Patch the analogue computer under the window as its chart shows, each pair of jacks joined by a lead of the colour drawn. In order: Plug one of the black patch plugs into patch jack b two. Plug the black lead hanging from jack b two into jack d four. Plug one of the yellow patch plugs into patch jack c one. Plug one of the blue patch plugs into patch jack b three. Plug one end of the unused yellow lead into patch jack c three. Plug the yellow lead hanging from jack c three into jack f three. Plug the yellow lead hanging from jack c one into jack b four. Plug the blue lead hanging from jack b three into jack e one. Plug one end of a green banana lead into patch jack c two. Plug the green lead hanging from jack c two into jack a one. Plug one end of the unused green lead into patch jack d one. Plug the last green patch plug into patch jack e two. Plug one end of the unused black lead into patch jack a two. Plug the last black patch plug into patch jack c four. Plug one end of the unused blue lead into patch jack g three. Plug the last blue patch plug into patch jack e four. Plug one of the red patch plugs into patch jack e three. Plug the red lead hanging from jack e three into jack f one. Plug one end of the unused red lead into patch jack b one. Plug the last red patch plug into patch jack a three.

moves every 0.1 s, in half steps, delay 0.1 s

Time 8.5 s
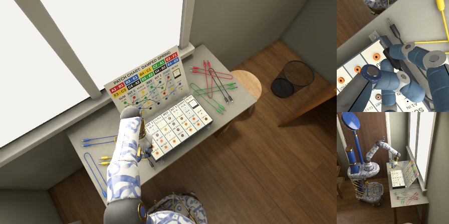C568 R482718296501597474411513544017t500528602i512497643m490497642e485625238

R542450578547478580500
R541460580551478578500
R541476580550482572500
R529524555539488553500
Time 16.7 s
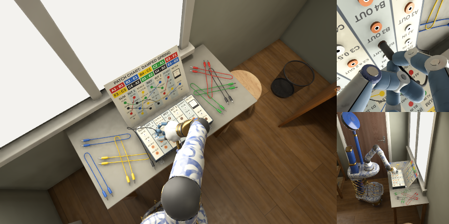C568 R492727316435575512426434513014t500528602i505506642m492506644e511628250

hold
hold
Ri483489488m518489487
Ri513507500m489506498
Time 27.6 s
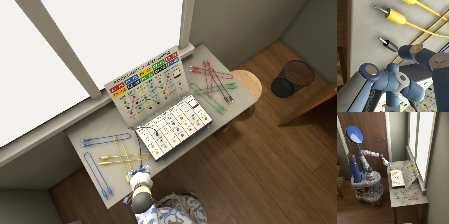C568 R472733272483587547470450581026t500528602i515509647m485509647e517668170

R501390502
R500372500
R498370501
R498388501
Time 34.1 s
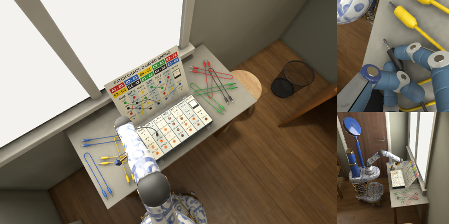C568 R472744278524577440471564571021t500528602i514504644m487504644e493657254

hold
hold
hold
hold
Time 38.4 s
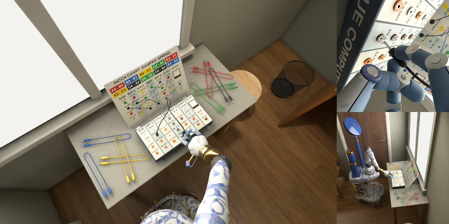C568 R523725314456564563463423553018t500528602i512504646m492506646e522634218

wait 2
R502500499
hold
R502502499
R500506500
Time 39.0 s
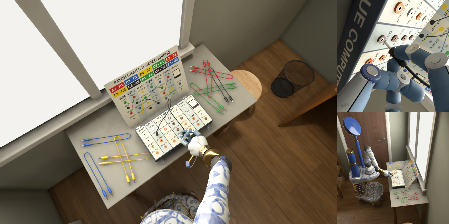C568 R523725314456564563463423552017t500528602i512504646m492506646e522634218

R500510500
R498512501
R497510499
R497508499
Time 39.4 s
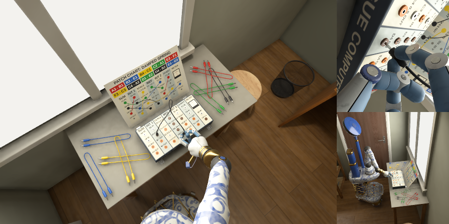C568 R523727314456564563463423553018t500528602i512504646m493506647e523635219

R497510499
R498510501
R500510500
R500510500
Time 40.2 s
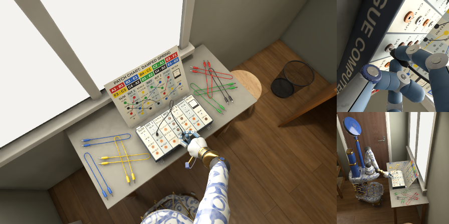C568 R523730313456564563464423552019t500528602i512505646m493509647e524635220

hold
hold
hold
Ri482498491m518494490
Ri506503500m492505500
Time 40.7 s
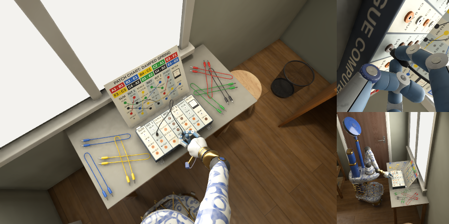C568 R523730314456564563463423552019t500528602i512505646m493509647e524635220

Ri508505499m488507499
Ri510506499m488506498
R500500500i506503501m493503500
Ri499500501m500497501
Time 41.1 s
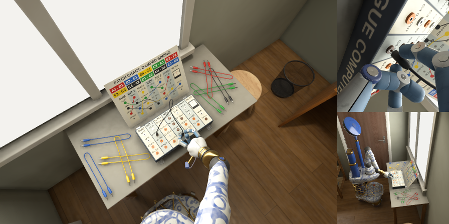C568 R523731314456564563463423553030t500528602i518509645m484514646e524635221

Ri495499501m503495501
hold
Ri496499500m502497500
hold
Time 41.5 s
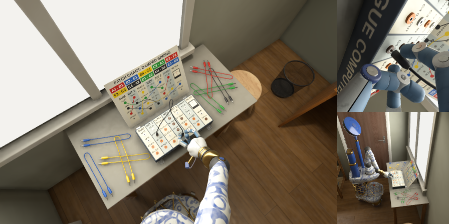C568 R523730314456564563463423553028t500528602i516509646m484510646e524635220

hold
R496488502
R495478502
R494474501
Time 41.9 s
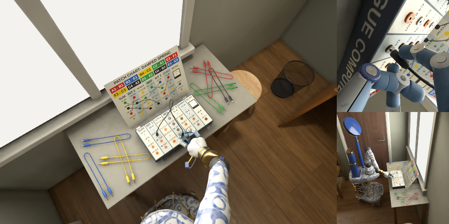C568 R522729314456564563463423553026t500528602i515508646m485509647e523634219

R495476502
R496484502
hold
hold
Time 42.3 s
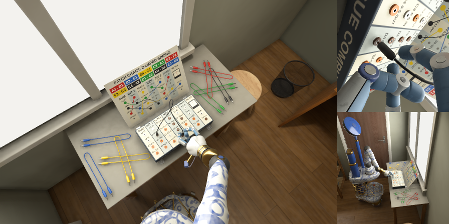C568 R521725314456564563463423553026t500528602i515508646m485509647e522634217

hold
Ri490495499m508495500
Ri482490490m518489490
Ri484491491
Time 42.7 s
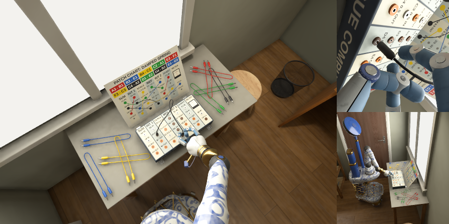C568 R521725314456564563463423553019t500528602i510506646m489507647e522634217

Ri486492489m516491487
Ri479490483m522489482
Ri478491482m522490483
Ri479492484m522492484
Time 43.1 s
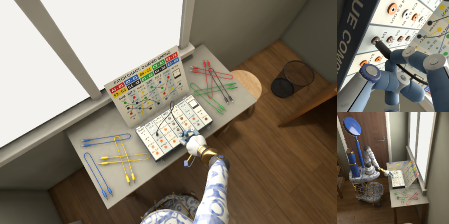C568 R521724314456564563463423552011t500528602i506501642m493501643e522634217

Ri480493485m521493485
hold
hold
R501510497
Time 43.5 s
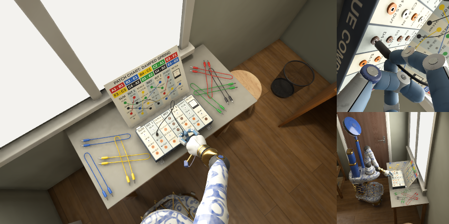C568 R521724314456564563463423552011t500528602i506501642m493501642e522634217

R501516497
R501522497
R502528499
R500532500
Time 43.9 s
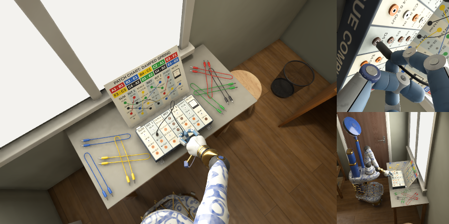C568 R521725314456563563463423552012t500528602i505503642m493503642e522634218

R498532501
R500526500
hold
hold
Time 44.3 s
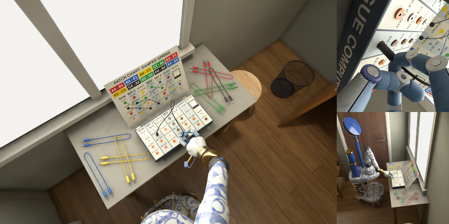C568 R522727314456563564464422551015t500528602i505507642m493507643e523634219

Ri484488488m517488487
Ri513507500m489506498
Ri511506498
Ri512504498m488505498
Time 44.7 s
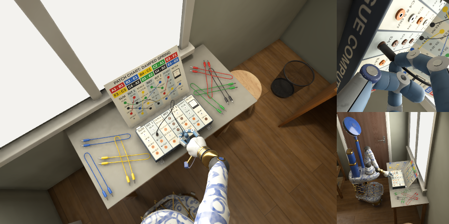C568 R522728314456563564463422552019t500528602i506510641m492510642e523635219

R498504501i511504500m489504499
Ri503499504m498499503
Ri497495504m504495504
Ri494494503m508494503
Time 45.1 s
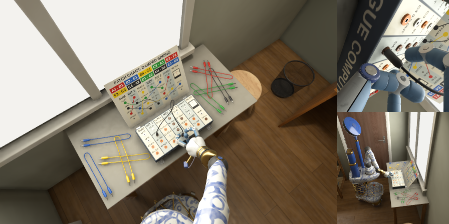C568 R521730314456564563463423553035t500528602i520514643m479514642e524635220

Ri496496503m504496503
Rm502498502
Rm500499502
hold
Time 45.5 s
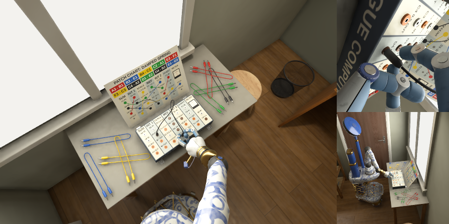C568 R521730314456564563463423553026t500528602i515509646m485509646e524635220

hold
R509486487
R517470470
R515450460
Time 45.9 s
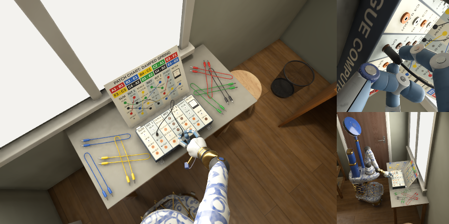C568 R523728312456564563463423553026t500528602i515509646m485509647e523634219

R498438457496500502500
R456456456482502499500
R414484460463502497500
R402498467445506494500
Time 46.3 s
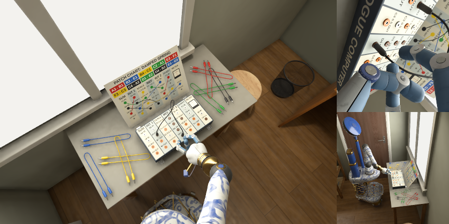C568 R514718301457572554463431563026t500528602i515509646m485509647e515631203

R412502474433510493500
R412504474424514488500
R404506471413518482500
R397506470409520477500
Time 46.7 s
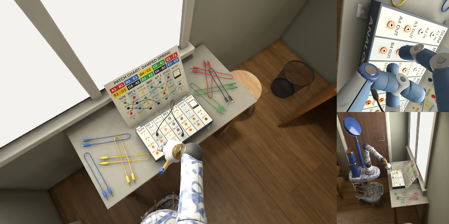C568 R497719295466593518466471590026t500528602i515509646m485509647e514631206

R393508471406520472500
R389514469406520468500
R389524469409520464500
R406542472418516464500
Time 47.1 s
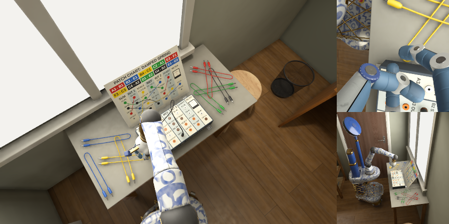C568 R474721286486589456483542589026t500528602i515509646m485508647e510640235

R438570480434512470500
R467578480456508480500
R486562478479502492500
R497536479
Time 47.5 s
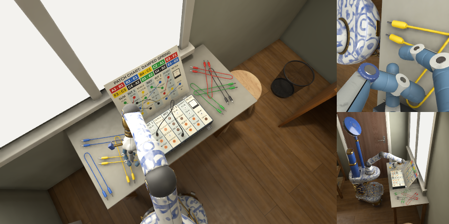C568 R463736279498564423502577564026t500528602i515509646m485509647e497662261

R500514489
R501502497500502500500
hold
hold
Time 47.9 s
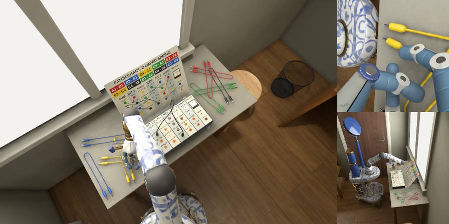C568 R463738278498564423502577564026t500528602i515509646m485509647e497662261

R498500486
R497502473
R494504468e508484488
R495508469500498500500
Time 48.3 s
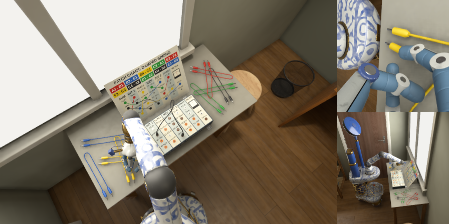C568 R462738273498564423502577564026t500528602i515509646m485509647e498660259

R498516477
R498526486
R499530494
R499528498
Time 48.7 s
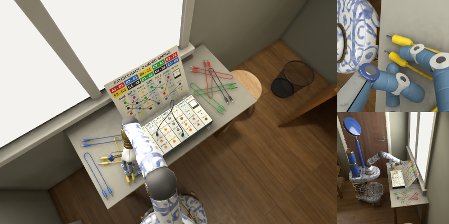C568 R462743270499564423501577564025t500528602i514508646m485508646e498660259

R500518500
Ri502506502m500507502
Ri502513504m500514503
Ri503519505m499520504
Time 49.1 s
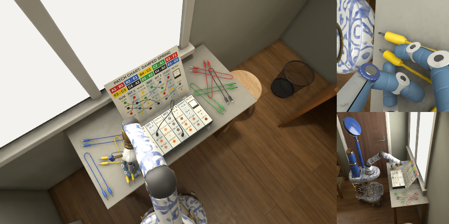C568 R462745270498564423501577564022t500528602i514503645m485502645e498660259

Ri489507501m512508500
Ri475497488m526498487
hold
Ri479500489m522500489
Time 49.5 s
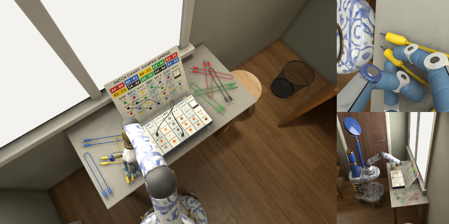C568 R461745270498564423501577564017t500528602i511502645m489502644e498660259

Ri480502490m521502490
hold
hold
hold
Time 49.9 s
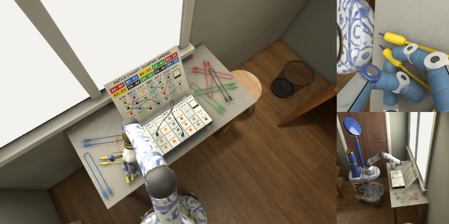C568 R462745270498564423501577564017t500528602i511501644m490501644e498660259

hold
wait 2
R499482498
R499456498501500502500
R502422499506500504500
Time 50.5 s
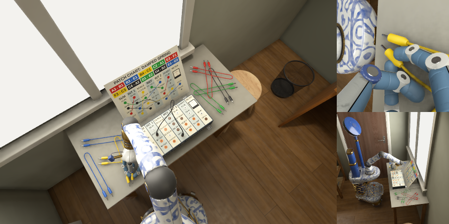C568 R461742270498564423501577564018t500528602i511504645m490503645e498660259

R505398506512498508500
R519390527525494513500
R532394551537492519500
R545406570546490523500
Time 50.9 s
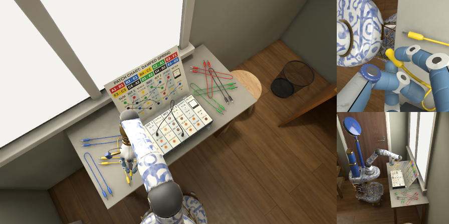C568 R465718276493578437492562578018t500528602i511505645m490504645e503647245

R550422583552486523500
R555428589556484521500
R555432589556484521500
R555434589557484518500
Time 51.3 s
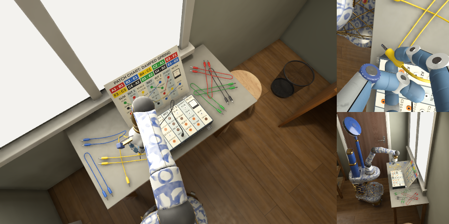C568 R475703294485593467476529593018t500528602i511505645m490504645e508642238

R556434591558484516500
R556434591558484516500
R556444591559484513500
R553486588560484510500
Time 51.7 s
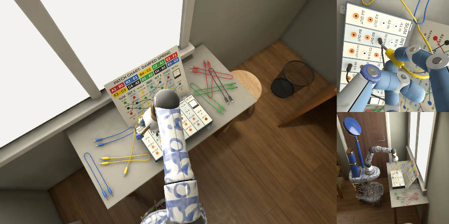C568 R487689315474596505463485592018t500528602i511505645m490504645e514638232

R546534578561486510500
R528582549556488508500
R511614515550490504500
R503622501536494501500
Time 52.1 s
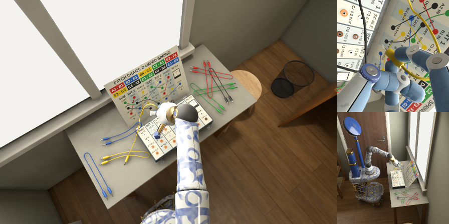C568 R494699329465584541456447573018t500528602i511505645m490504645e517636224

R503614497521498502500
R501590497509500500500
R501562497
R498532496
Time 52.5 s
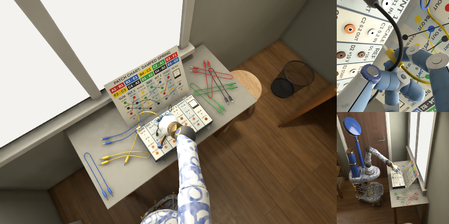C568 R495720329464578551455437564018t500528602i511505645m490504645e519635223

hold
hold
hold
hold
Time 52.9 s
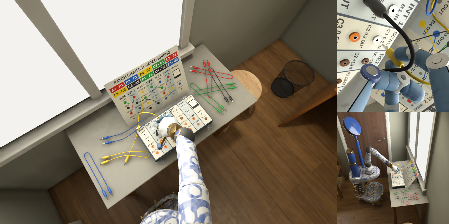C568 R495723329464578551455437564018t500528602i511505645m490504645e520636225

hold
hold
hold
hold
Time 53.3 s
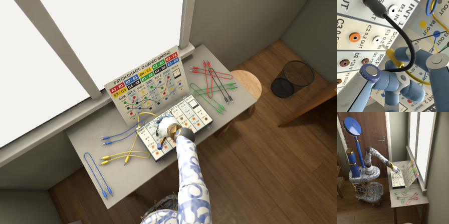C568 R495723329464578551455437564018t500528602i511505645m490504645e520636225

hold
hold
R500502500
R502504499
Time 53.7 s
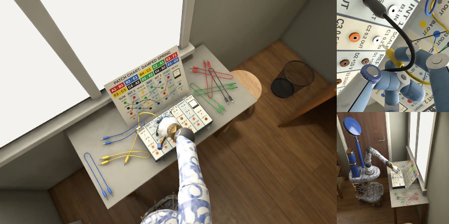C568 R495723329464578551455437564018t500528602i511505645m490504645e520636225

R503506497
R503508497
R503508497
R501508497
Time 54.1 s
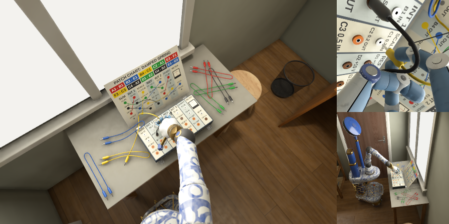C568 R495724329464578551455437564018t500528602i511505645m490504645e520636225

R500506500
R500506500
R501506502
R503506503
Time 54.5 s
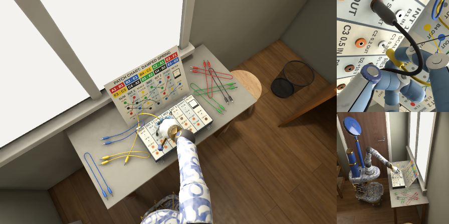C568 R495726328464578551455437564018t500528602i511505645m490504645e521636226

R504506505
R501508502
R500510500
R500512500
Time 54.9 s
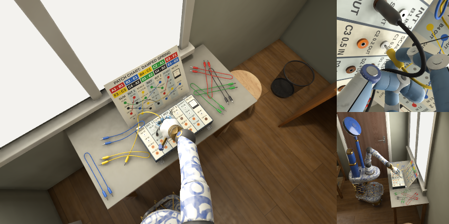C568 R496727329464578552455437564019t500528602i510507645m490504645e521637227

R498514501
R498512501
hold
R498506501
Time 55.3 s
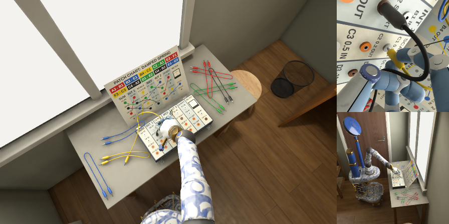C568 R496728329464578552455437564019t500528602i510508645m490504645e522637227

R498506501
hold
hold
hold
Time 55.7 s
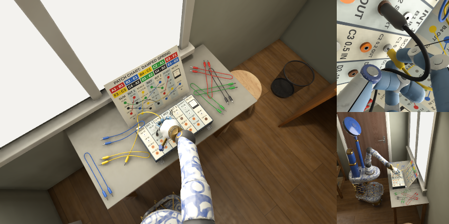C568 R496729329464578552455437564019t500528602i510508645m490504645e522637227

hold
Ri506504499m494504499
Ri511506499m489506498
Ri512507498m489506498
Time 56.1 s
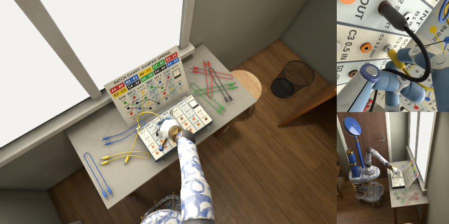C568 R496729329464578551455437564022t500528602i512509644m488506644e522637227

Ri508504501m491505500
Ri499498502m500501502
Ri495495503m505499503
Ri494495502m506498503
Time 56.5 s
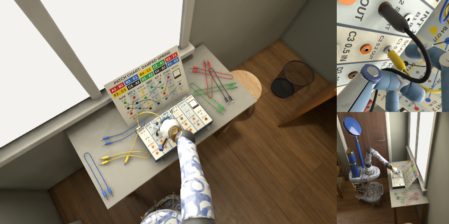C568 R496729329464578551455437564033t500528602i519512646m480511645e522637228

hold
hold
Rm502499500
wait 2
R500490500
